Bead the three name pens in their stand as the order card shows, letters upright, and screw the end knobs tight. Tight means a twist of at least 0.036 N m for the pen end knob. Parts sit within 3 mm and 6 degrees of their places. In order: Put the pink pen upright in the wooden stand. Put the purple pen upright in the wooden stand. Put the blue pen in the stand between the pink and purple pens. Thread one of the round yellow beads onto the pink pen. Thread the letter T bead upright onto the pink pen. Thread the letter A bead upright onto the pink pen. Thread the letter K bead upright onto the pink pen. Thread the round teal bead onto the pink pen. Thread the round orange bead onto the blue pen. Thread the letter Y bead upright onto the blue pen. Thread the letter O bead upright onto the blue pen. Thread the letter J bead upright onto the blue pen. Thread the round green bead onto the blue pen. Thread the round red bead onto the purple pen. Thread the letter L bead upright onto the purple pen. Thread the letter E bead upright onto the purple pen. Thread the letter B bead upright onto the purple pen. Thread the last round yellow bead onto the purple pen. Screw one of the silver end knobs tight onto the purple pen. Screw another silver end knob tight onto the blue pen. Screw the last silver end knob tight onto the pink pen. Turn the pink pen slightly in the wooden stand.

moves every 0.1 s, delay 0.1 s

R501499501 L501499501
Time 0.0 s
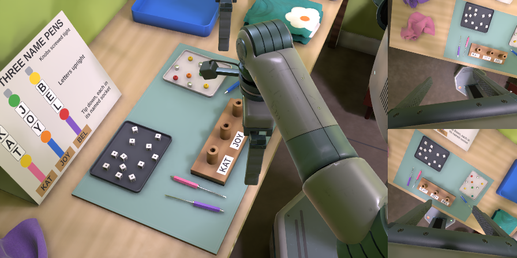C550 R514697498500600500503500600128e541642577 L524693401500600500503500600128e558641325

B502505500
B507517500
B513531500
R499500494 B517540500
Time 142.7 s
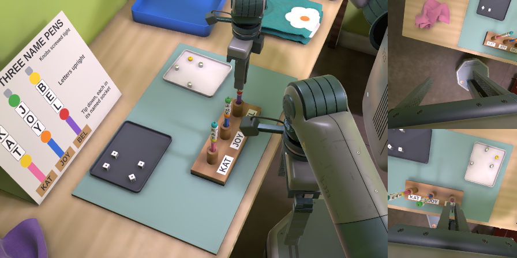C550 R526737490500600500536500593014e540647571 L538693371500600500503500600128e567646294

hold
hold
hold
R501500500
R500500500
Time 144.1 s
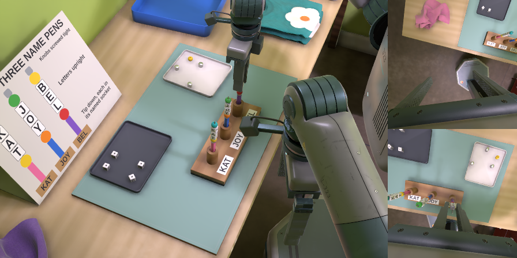C550 R526737490500600500536500593024e539647571 L538693371500600500503500600128e567646294

R482472503e507488501
R466457500500503500500e505481495
R453449493500507500500e499477485
R442450482500512500500e488477471
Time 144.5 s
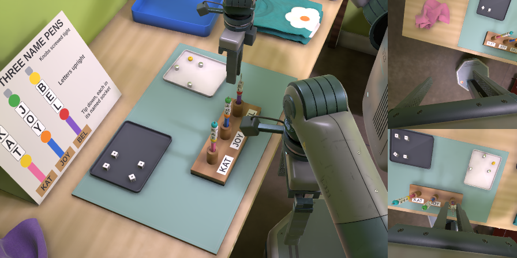C550 R517727490500600500538500592024e541642570 L538693371500600500503500600128e567646294

R435457471500516500500e478479458
R432469460500519501500e469484446
R432481452500520501500e464490438
R434494446500520501500
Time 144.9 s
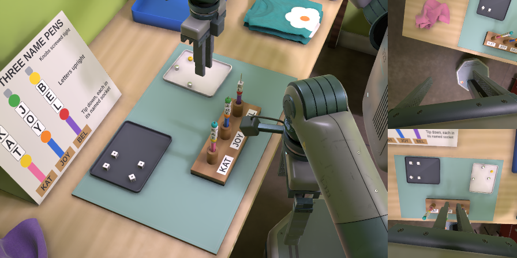C550 R496715479501600500555499584024e533636555 L538693371500600500503500600128e567646294

R436506443500519501500
R439518441500519501500
R442528441500519502500
R447538443500519502500e468528428
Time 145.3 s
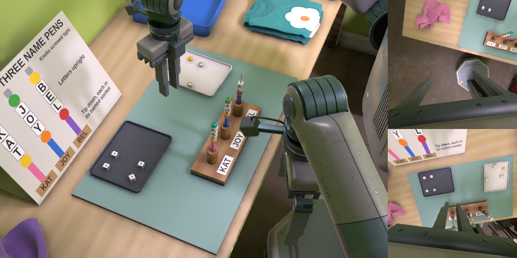C550 R477719461502600500571499570024e521640532 L538693371500600500503500600128e567646294

R452547446500518502500
R458557451500518502500
R463565457499518502500
R471574465499515502500
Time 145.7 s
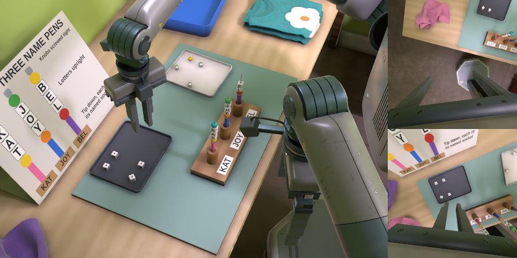C550 R462735444501600501583498555024e513652511 L538693371500600500503500600128e567646294

R478577473499512502500
R487570483
R493556491500504502500e494535480
R498536496
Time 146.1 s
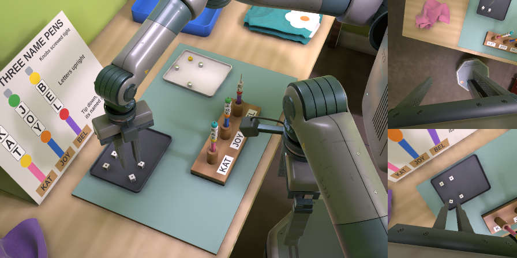C550 R456757437501600500589499546024e509667501 L538693371500600500503500600128e567646294

R500519499
hold
hold
hold
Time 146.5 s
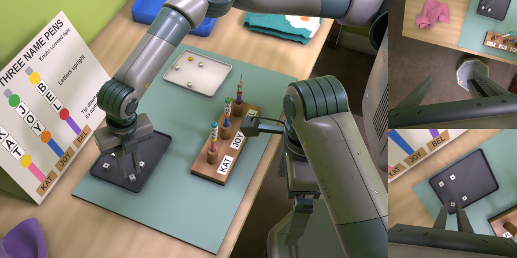C550 R456762437500600500589500545024e509669499 L538693371500600500503500600128e567646294

hold
hold
R502508501
R502516501500499500500
R502520501
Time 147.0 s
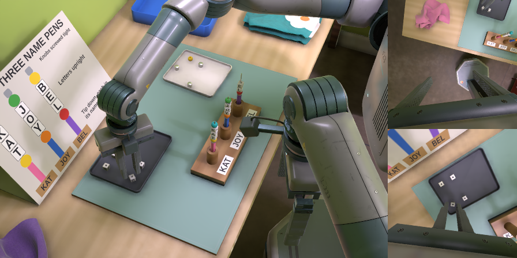C550 R456764436500600500589500546024e509670499 L538693371500600500503500600128e567646294

R501518501
R501511501
hold
hold
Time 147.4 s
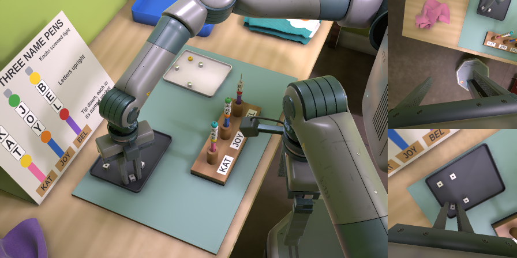C550 R456769437500600500589500546024e508673499 L538693371500600500503500600128e567646294

hold
R501499501500500500487
hold
hold
hold
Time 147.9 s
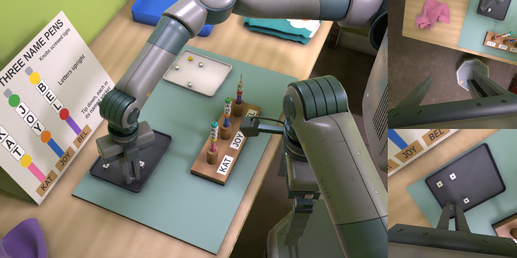C550 R456769437500600500589500546014e508673499 L538693371500600500503500600128e567646294

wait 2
R504484503
R510469507499498500500
R523451518499492500500
R538443530500484500500
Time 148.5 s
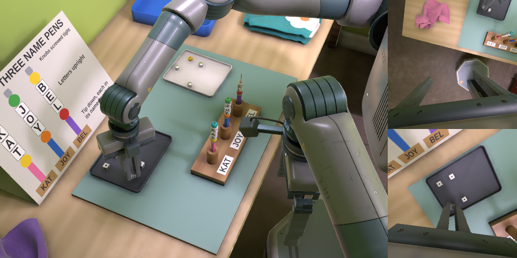C550 R458762438500600500588500548014e509668503 L538693371500600500503500600128e567646294

R551441540500479500500
R559444546500478500500e520451565
R563449549500478499500e525455566
R566453551500479499500e529460565
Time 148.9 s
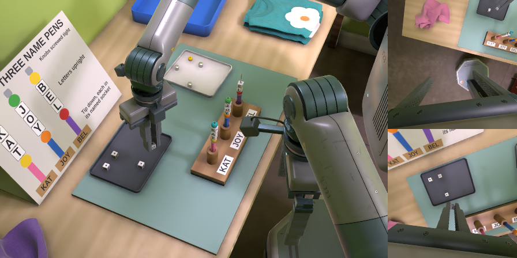C550 R475744451498600500575501567014e514651523 L538693371500600500503500600128e567646294

R568456552501480498500e532466565
R569458553501480498500e536470565
R570461554501480499500e539475564
R571464555500480499500e543480564
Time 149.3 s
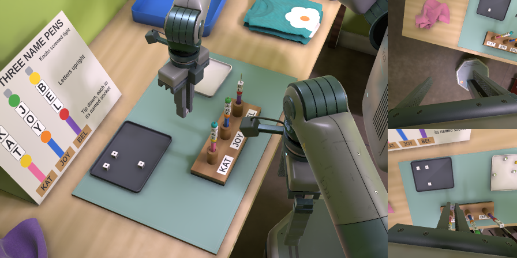C550 R495731467499600500558501581014e525640544 L538693371500600500503500600128e567646294

R572468555500479499500e546486564
R571471554500479498500e548491563
R564479549501484498500e543496553
R552487540e536499542
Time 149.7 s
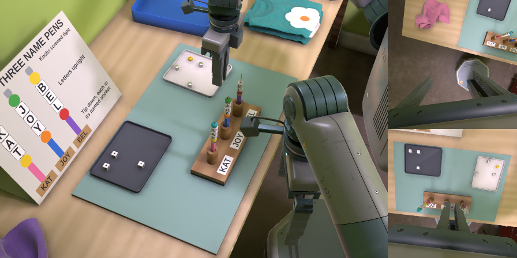C550 R517722484499600499539501592014e540636565 L538693371500600500503500600128e567646294

R535494526
R519498514
hold
hold
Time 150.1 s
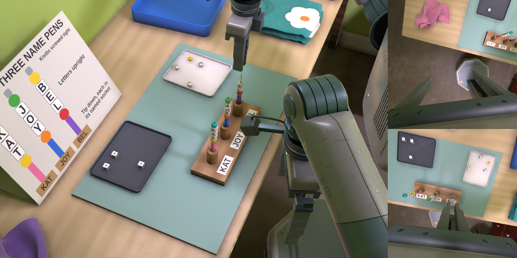C550 R525720491500600500536500593014e546636571 L538693371500600500503500600128e567646294

hold
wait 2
R504505500
R506511499500499500500
R506514499
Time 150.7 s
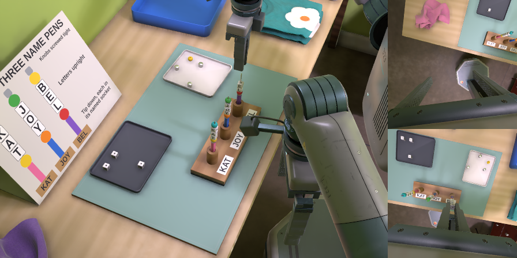C550 R525721491500600500536500593014e546637571 L538693371500600500503500600128e567646294

R504514499
R502514500
R502516500
R501522500
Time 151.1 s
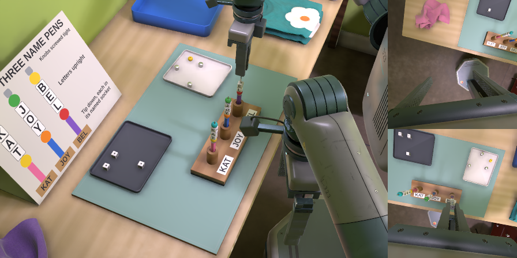C550 R526726490500600500536500593014e544639571 L538693371500600500503500600128e567646294

R501526500e490513498
R501522500e492510498
hold
hold
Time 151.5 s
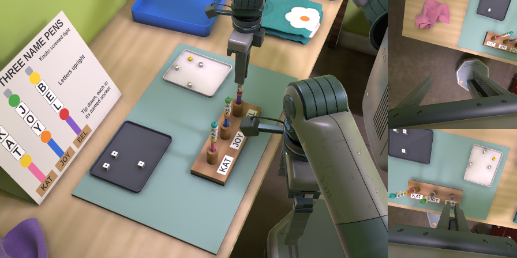C550 R526733490500600500536500593014e541643570 L538693371500600500503500600128e567646294

hold
R501500501
hold
R501500501500500500510
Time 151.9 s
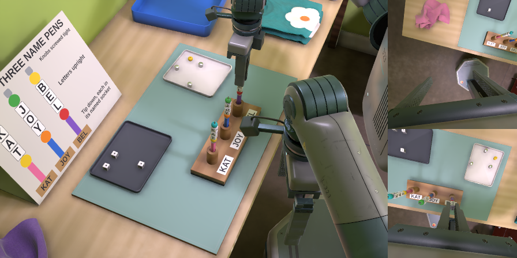C550 R526734490500600500536500593014e541643570 L538693371500600500503500600128e567646294

hold
hold
hold
R499498501
R487493508
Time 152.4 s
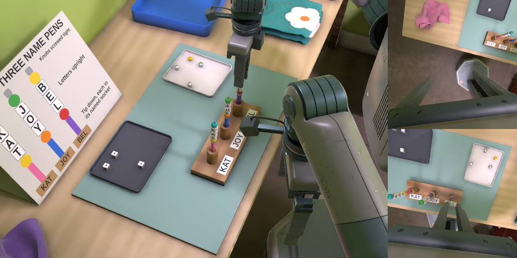C550 R526734490500600500536500593024e541643570 L538693371500600500503500600128e567646294

R473487517
R458484534500501501500
R450486550e523511528
R449494565500502501500e527517533
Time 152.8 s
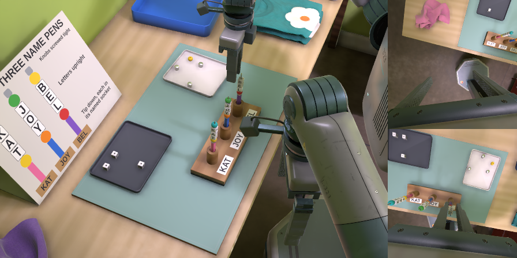C550 R517731496500600500536500593024e546645576 L538693371500600500503500600128e567646294

R453503574500502500500e527522533
R459514579500502500500e527526533
R465524580e526530531
R471534579501502501500e523532527
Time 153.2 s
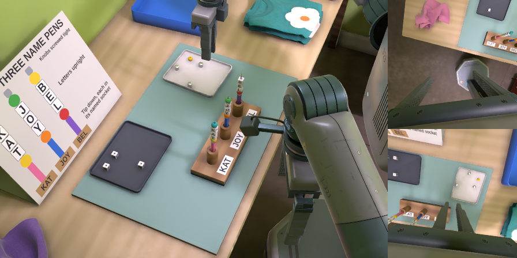C550 R502732518501600499538501593024e554652587 L538693371500600500503500600128e567646294

R476543576501502501500e520532523
R482554569501502501500e516532519
R487562559501502501500e510532514
R492560542
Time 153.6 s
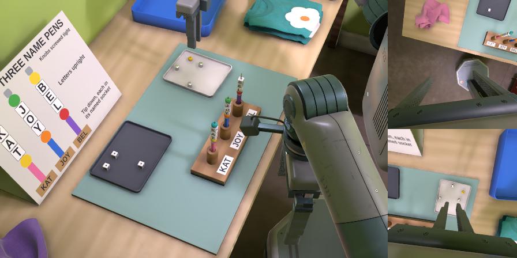C550 R494745541501600499539501592024e560662594 L538693371500600500503500600128e567646294

R496551526
R499533512
R500518505
hold
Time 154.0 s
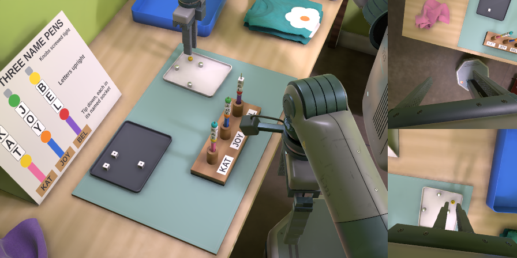C550 R492761550501600499540500592024e560668595 L538693371500600500503500600128e567646294

hold
hold
hold
hold
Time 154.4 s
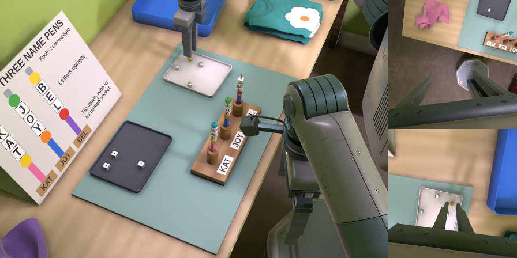C550 R492762550500600500540500591024e560669595 L538693371500600500503500600128e567646294

hold
R501499499
hold
R501498498
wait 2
R501499500
hold
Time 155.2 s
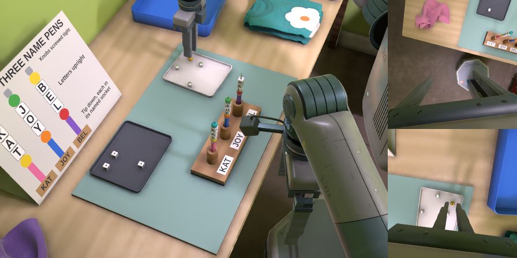C550 R492762550500600500540500592024e560669595 L538693371500600500503500600128e567646294

hold
R501509500
R500517499
R500521499
R500517499
R501511500
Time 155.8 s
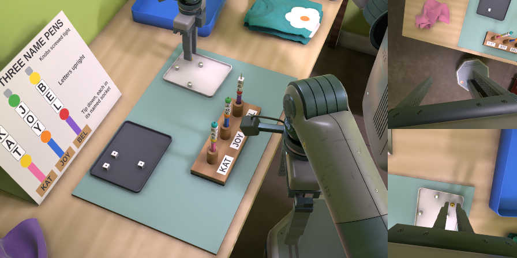C550 R492767550500600500540500592024e559671594 L538693371500600500503500600128e567646294

R501505500
hold
hold
R500499500500500500489
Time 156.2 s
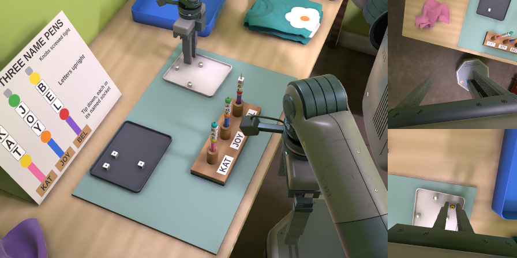C550 R492769550500600500540500592024e559672594 L538693371500600500503500600128e567646294

hold
hold
hold
hold
hold
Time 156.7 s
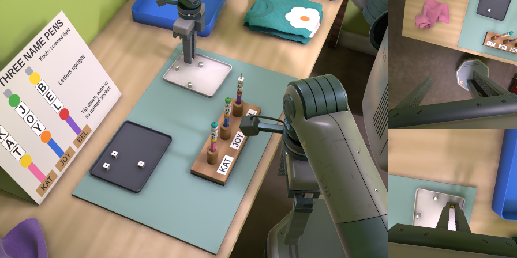C550 R492769550500600500540500592015e558672594 L538693371500600500503500600128e567646294

R503484497
R505468492e504484500
R512449479
R520439465500499500500
R527436452
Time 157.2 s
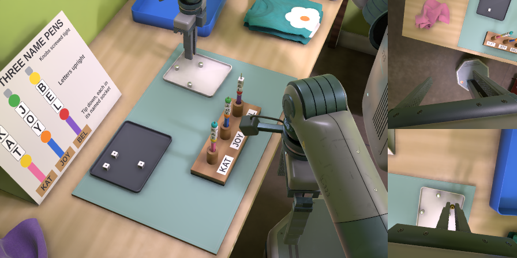C550 R494759546500600500540500591015e560666595 L538693371500600500503500600128e567646294

R532438444500498500500e496468490
R535443439e490467485
R537446435500498499500e485464480
R539450432500498499500e481463475
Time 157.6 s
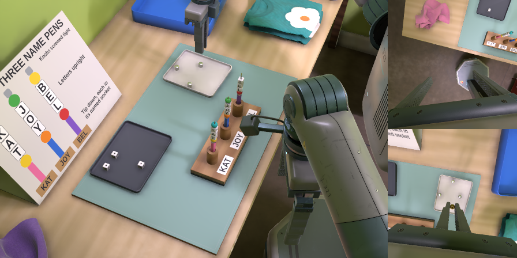C550 R503740529499600500539501592015e559656591 L538693371500600500503500600128e567646294

R540454430500498499500e477462470
R541458428500498499500e474461464
R541464428e472461459
R538473435e473465459
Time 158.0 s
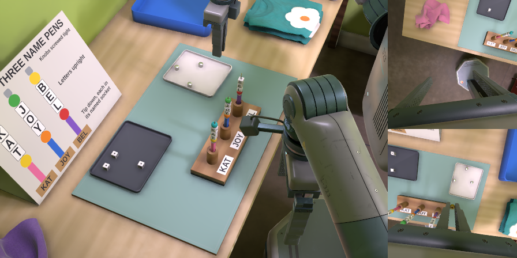C550 R515726508499600501537500593015e552643581 L538693371500600500503500600128e567646294

R532483446499499499500e477473463
R522492464
hold
hold
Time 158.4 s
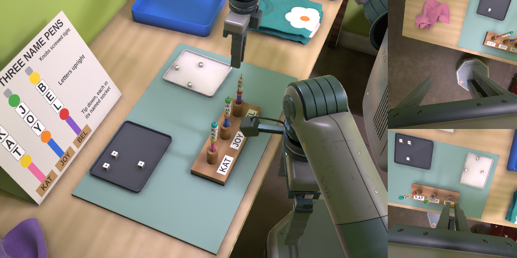C550 R525720492499600501536500593015e546636571 L538693371500600500503500600128e567646294

hold
hold
R501499500
hold
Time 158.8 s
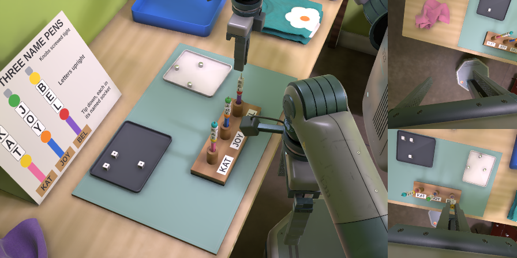C550 R525720491500600500536500593015e546636571 L538693371500600500503500600128e567646294

hold
R503506500
R506512500
R506515500
R504513500
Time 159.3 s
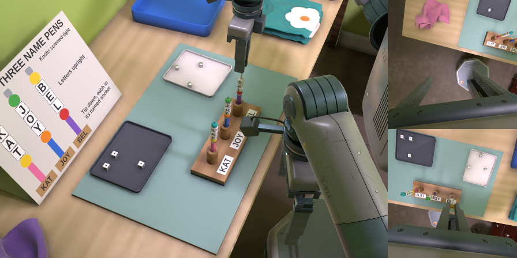C550 R526723490500600500536500593015e545637571 L538693371500600500503500600128e567646294

R502512500
R501513500
R501515500
R501515499
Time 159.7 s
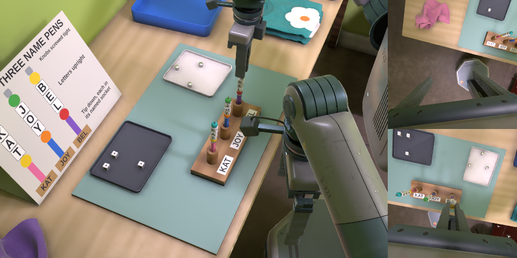C550 R526727490500600500536500593015e544640571 L538693371500600500503500600128e567646294

R501512499
Re497501497
hold
hold
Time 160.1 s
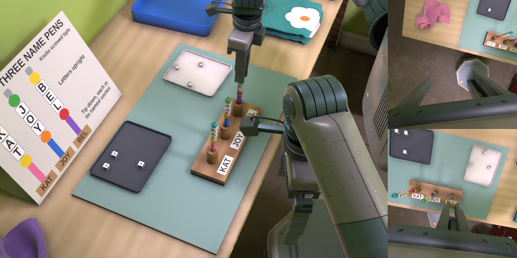C550 R526731490500600500536500593015e543641570 L538693371500600500503500600128e567646294

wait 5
R501500501
hold
hold
R501500501500500500511
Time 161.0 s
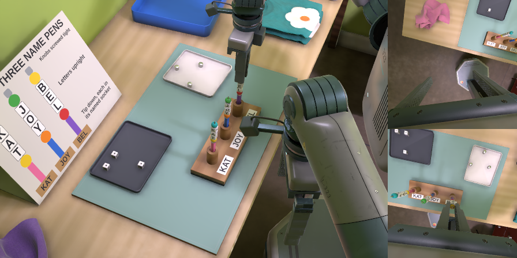C550 R526731490500600500536500593015e543641570 L538693371500600500503500600128e567646294

hold
hold
hold
R494496504500500500497
R482490511
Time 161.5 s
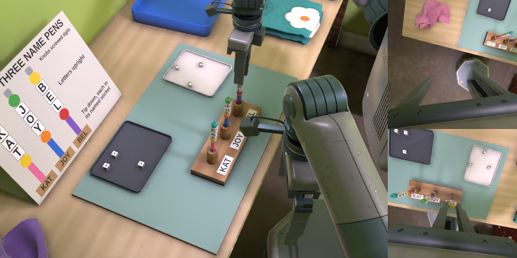C550 R526731490500600500536500593024e543641571 L538693371500600500503500600128e567646294

R468486524500497500500
R457486539500491500500
R454492554500485500500e521518530
R457502565500480501500e525524534
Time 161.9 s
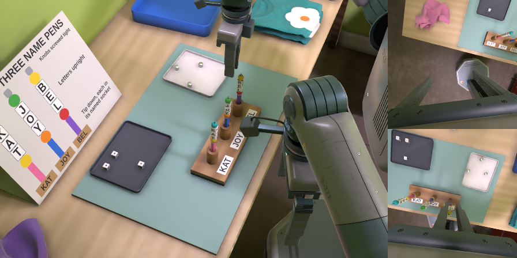C550 R516727498500600500531500595023e547644577 L538693371500600500503500600128e567646294

R464514571500478501500e527528535
R473526573501477501500e528533535
R480536572501477501500e527536532
R486545569501477501500e525537528
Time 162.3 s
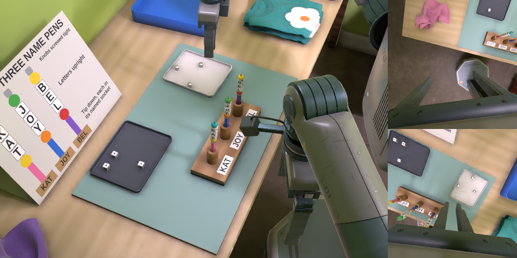C550 R504731519500600499508501600023e556654588 L538693371500600500503500600128e567646294

R491555562501477501500e522537524
R495563553501477501500e517536519
R497563541501481501500e511531513
R499556526
